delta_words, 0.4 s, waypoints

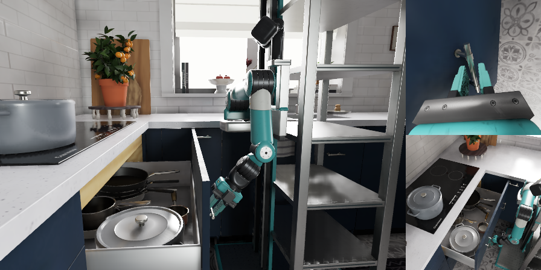R 34 390 778, -64 76 -5, 76 65 6, 22. Camera 1066, 0 16 99, 100 0 0

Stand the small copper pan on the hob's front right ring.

R right 30 up 36 away 8 tipnear 5 cw 7 tipright 21
